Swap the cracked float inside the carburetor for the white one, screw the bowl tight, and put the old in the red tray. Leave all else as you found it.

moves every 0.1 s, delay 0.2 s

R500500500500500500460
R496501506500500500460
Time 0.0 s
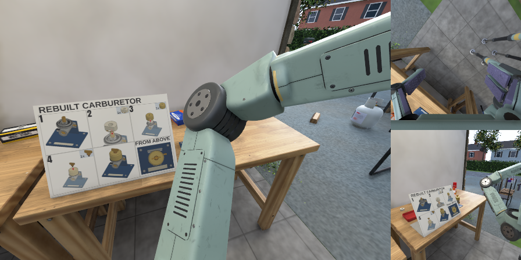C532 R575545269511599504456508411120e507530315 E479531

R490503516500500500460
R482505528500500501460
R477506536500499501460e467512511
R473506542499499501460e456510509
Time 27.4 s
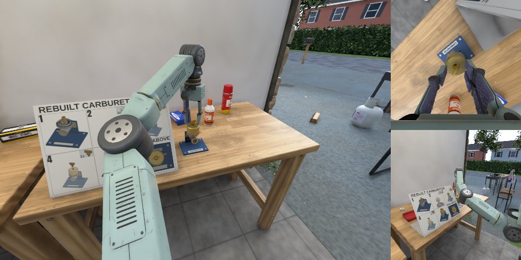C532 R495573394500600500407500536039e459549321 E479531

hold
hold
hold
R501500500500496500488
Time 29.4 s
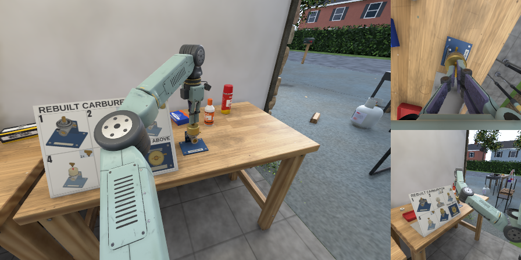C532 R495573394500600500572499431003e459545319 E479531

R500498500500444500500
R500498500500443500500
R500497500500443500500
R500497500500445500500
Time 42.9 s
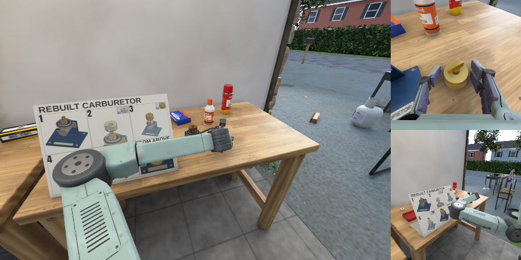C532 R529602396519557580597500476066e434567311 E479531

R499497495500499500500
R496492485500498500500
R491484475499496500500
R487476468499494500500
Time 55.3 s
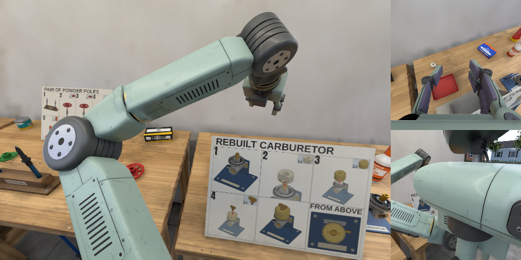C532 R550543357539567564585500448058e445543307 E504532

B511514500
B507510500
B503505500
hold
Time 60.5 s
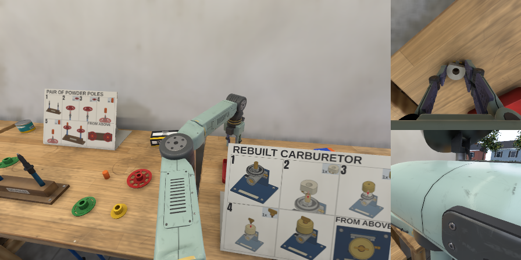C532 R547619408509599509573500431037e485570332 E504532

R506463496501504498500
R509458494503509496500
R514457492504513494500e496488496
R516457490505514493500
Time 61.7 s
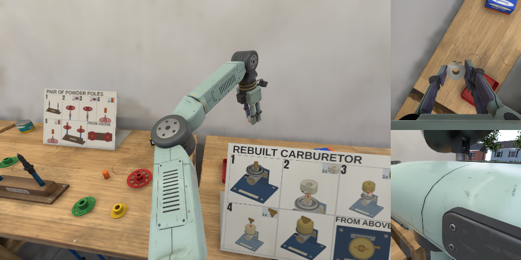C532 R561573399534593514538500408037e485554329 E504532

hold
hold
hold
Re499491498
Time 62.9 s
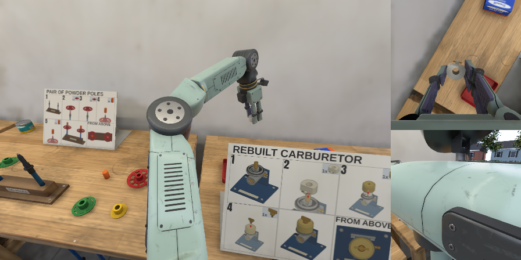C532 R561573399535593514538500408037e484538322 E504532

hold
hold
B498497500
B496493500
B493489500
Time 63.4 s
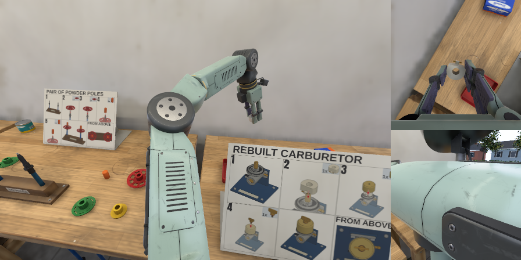C532 R561573399535593514538500408037e484538322 E504532

B491485500
B488481500
B486477500
B483473500
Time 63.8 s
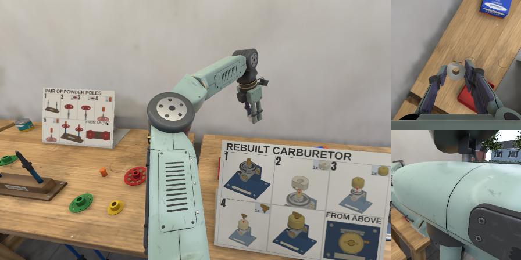C532 R561573399535593514538500408037e484538322 E504532

B481470500
B479467500
B478464500
B477462500
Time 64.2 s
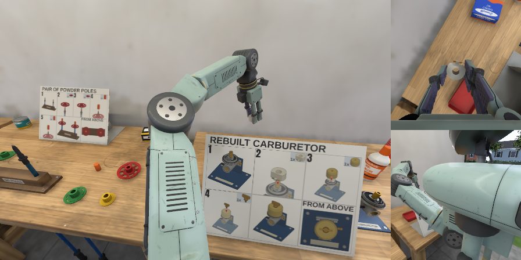C532 R561573399535593514538500408037e484538322 E504532

B476460500
B474459500
B473457500
B473456500
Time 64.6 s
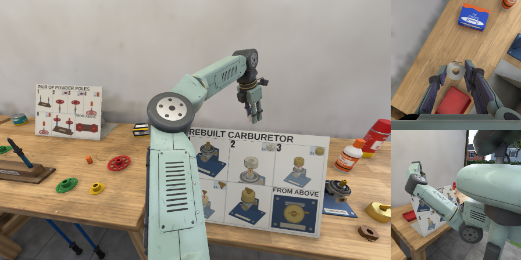C532 R561573399535593514538500408037e484538322 E504532

B473456500
B473457500
B472456500
B473456500
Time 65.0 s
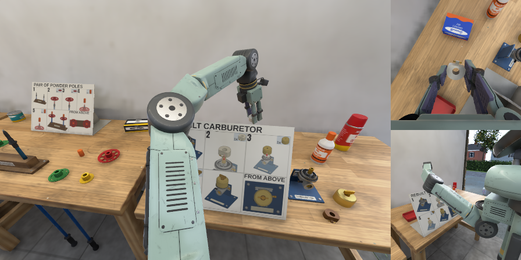C532 R561573399535593514538500408037e484538322 E504532

B475459499
B476461500
B477463500
B478464500
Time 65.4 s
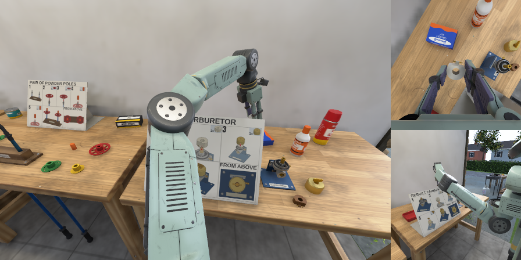C532 R561573399535593514538500408037e484538322 E504532

B480467500
B481470500
B484474500
B486478500
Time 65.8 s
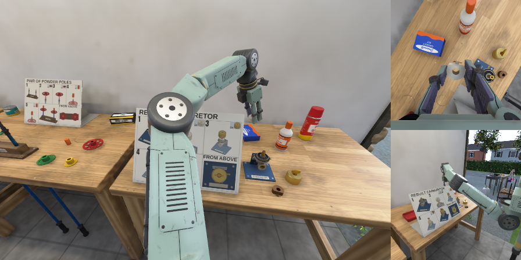C532 R561573399535593514538500408037e484538322 E504532

B489482500
B491486500
B494490500
B496494500
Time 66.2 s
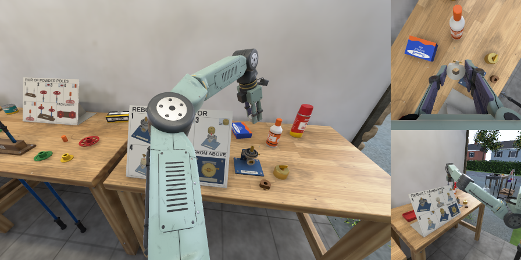C532 R561573399535593514538500408037e484538322 E504532

hold
hold
hold
hold
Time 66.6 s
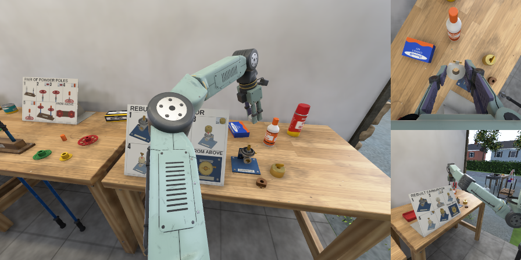C532 R561573399535593514538500408037e484538322 E504532

hold
R501502496501508501500e499509505
R501504493501516502500e499518509
R500505492501519503500e500522510
R500505492502519503500e502521510
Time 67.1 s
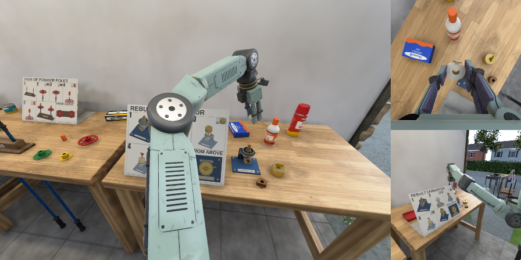C532 R561574398535593512531501405037e484541324 E504532

R501506492502519503500e504515507
R501506492501519503500
R500505491501519503500
R499505491501519503500
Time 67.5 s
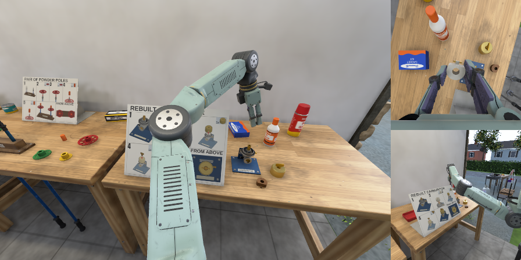C532 R561576394533594505502504400037e485548327 E504532

R499505492501519503500
R499505492502520502500
R499505491502520502500
R498505491501519503500
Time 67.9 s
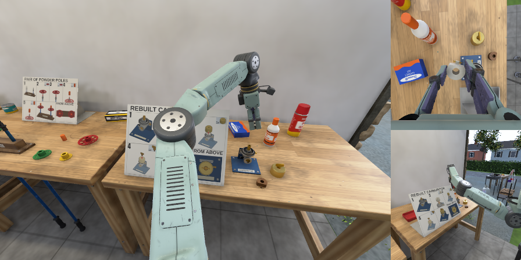C532 R561578391530595498474506404037e487549327 E504532

R499506492501519503500
R498506492502519503500
R497505492502519503500e502497499
R497505492501519503500e502496498
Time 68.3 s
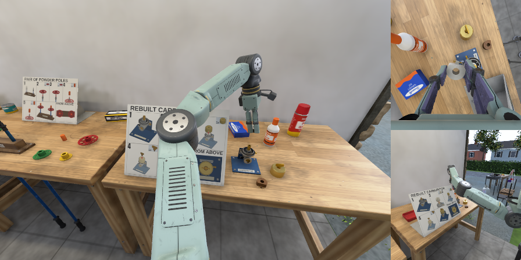C532 R560581387525597492447507416037e488551328 E504532

R497505492501519503500e502499500
R497506492501519503500
R497506491502519503500
R497505491502519503500
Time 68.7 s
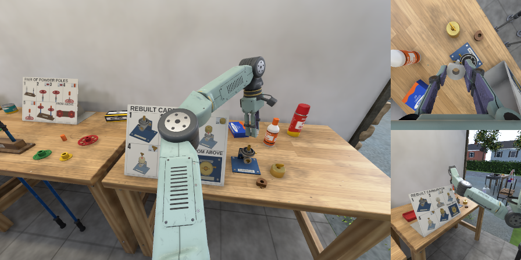C532 R559583383518598488425506434037e488550328 E504532

R496505492501519503500
R496506492501519503500
R496506492501519502500
R495505492501519502500
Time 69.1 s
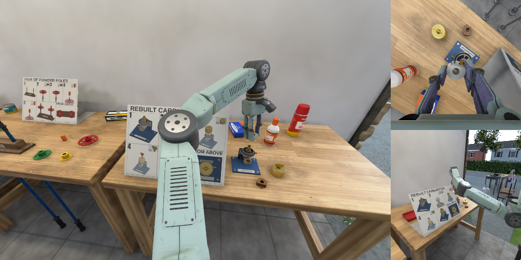C532 R557586380510599487409503459037e488551328 E504532

R495505492502519503500
R495506493502517503500
R497507496501510502500
R499507498500504500500
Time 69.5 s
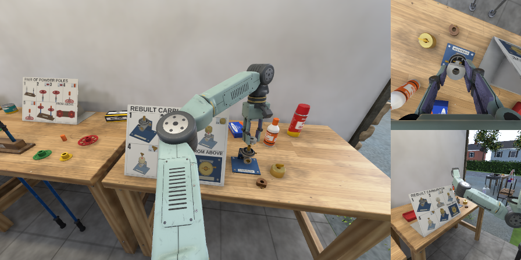C532 R555588376502599488401501486037e487552328 E504532

R500505499
hold
hold
hold
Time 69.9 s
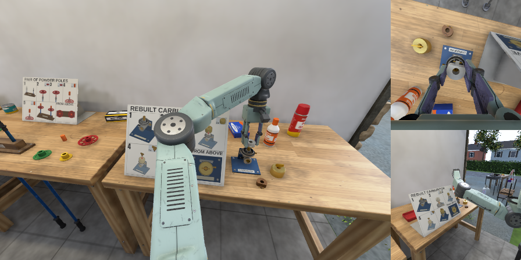C532 R555591375501599488400500493037e485553329 E504532

hold
R500500503
R500500504
hold
R500501501
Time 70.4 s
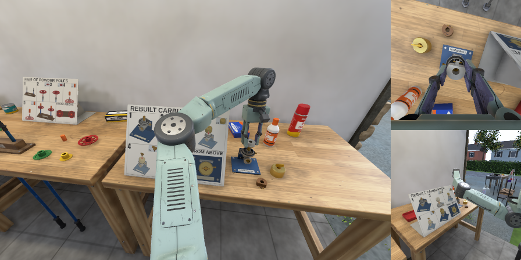C532 R555591376501599488400500493037e486553329 E504532

hold
R500502500
R500503500
R500503500
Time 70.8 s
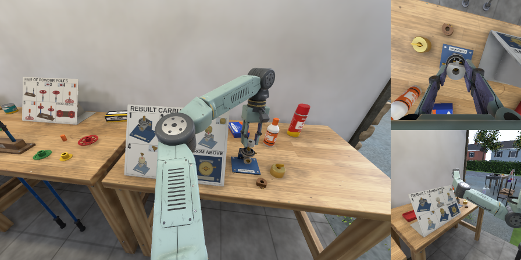C532 R555591376501599488400500493037e486553329 E504532

R500503500
R500504500
hold
hold
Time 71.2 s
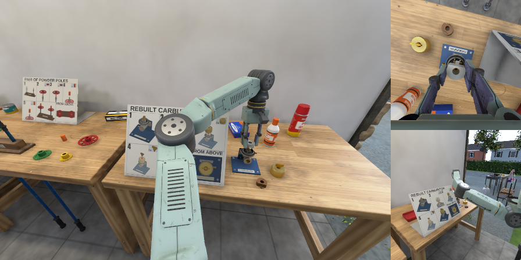C532 R555593376501599488400500493037e486554329 E504532

hold
R500505500
R500510500
R500511500
R500509500
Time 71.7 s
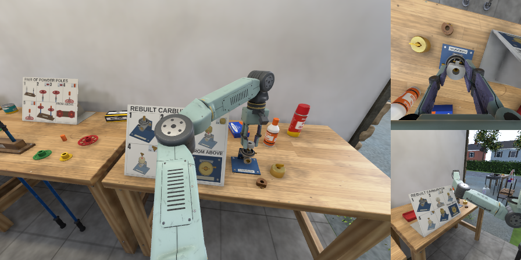C532 R555594376501599488400500493037e485555329 E504532

R500506500
hold
hold
R500500500500500500515
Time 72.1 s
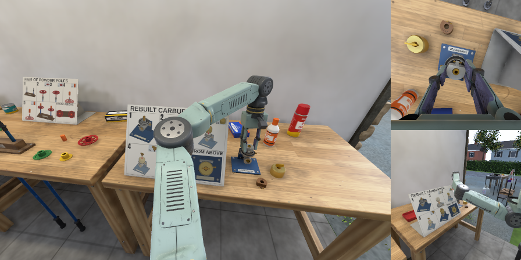C532 R555597376501599488400500493037e485556330 E504532

hold
hold
hold
hold
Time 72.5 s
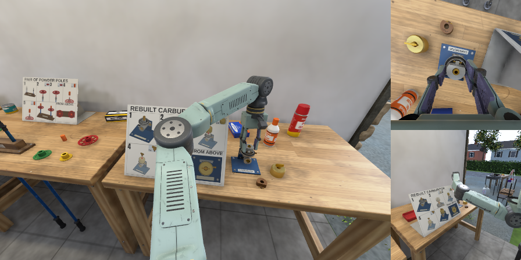C532 R555598376501599488400500493050e485556330 E504532

hold
R500499500
R500492500
R500485500
R500481500
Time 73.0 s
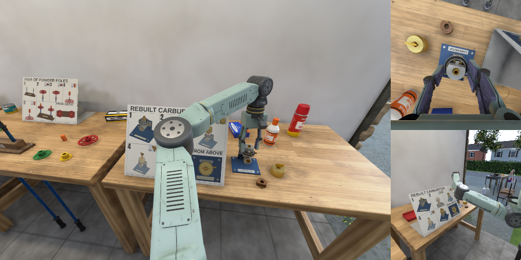C532 R555596376501599488400500493052e485556329 E504532

R500481500500497501520
R500487500500481503500
R500496500500463505500
R500500500499455505500
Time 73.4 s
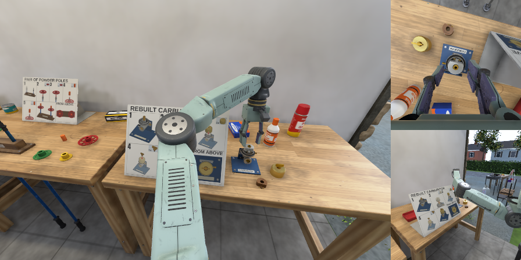C532 R555589376501599488402498481057e487552328 E504532

R500500500500454505500
R500500500500454506500
R500500500499454506500
R500500501499454505500
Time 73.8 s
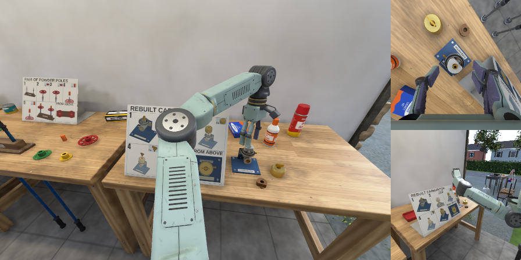C532 R555589376500599488437491423072e487549327 E504532

R500500500500453506500e501489495
R500500500500454506500
R500500500500453506500
R499500500500453505500
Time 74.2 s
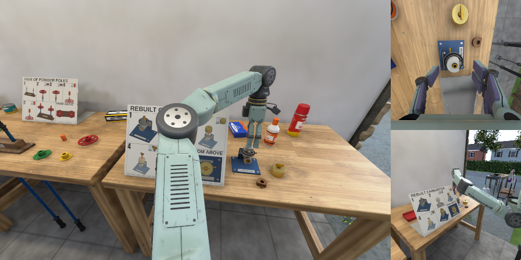C532 R555589376500599488502488401072e488544326 E504532

R501499499500456504500
R507496495504470499500
R513494491509486493500e477497494
R516495488512494490500e469505496
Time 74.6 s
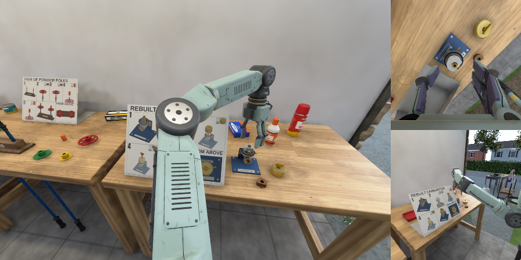C532 R556588376503599491558490419072e486540323 E504532

R517498487513495489500e468510497
R517502486513494489500e470515498
R517505486513494488500e472524501
R518507487514494488500e475526502
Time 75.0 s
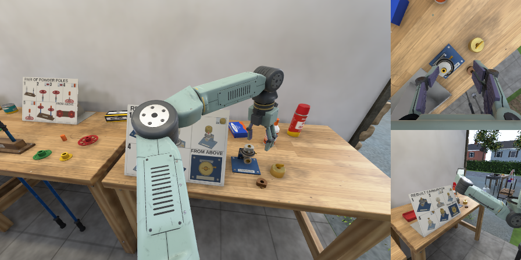C532 R563587370518598511564496423072e473544322 E504532

R518510487514494488500
R518512486513495488500
R517514487513495488500
R516517489514494488500
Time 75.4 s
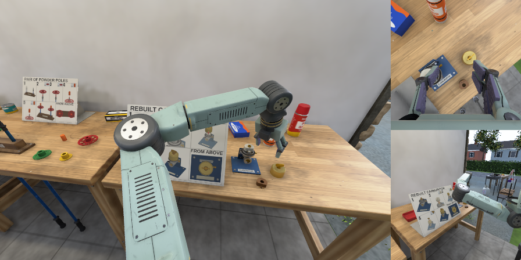C532 R571591364533589533571500429072e464551322 E504532

R515518491514494488500
R514518492513494489500
R513518493513494489500
R512518494513495489500
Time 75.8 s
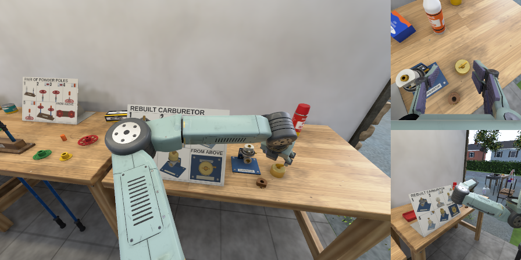C532 R578599360543573553577501436072e461553321 E504532

R511517495512496490500
R507510497507497494500
hold
hold
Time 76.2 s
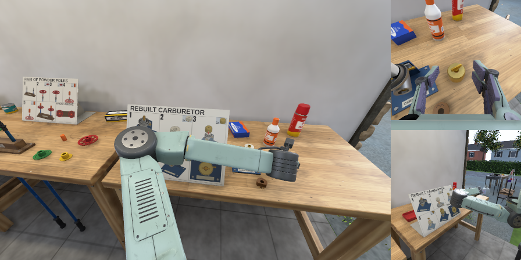C532 R582605358548558566581500441072e463561324 E504532

hold
hold
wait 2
R502508504500500500496
R505516507
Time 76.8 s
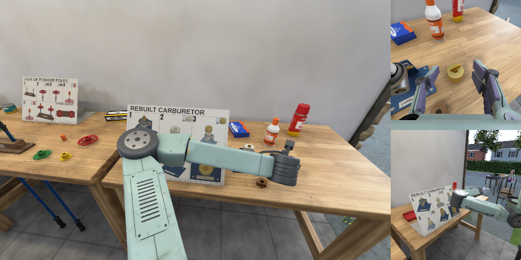C532 R582605358548558566581500441072e463561324 E504532

R506522509
R506521509
R504517507
R503512505
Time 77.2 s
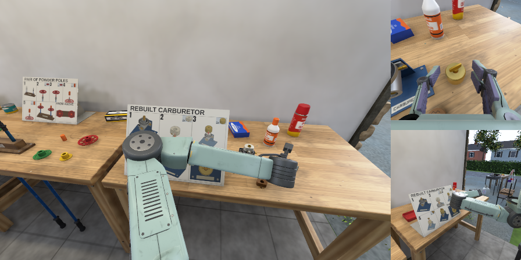C532 R584612361548558566581500441068e465567327 E504532

R503510505
R504508504
R502505502
hold
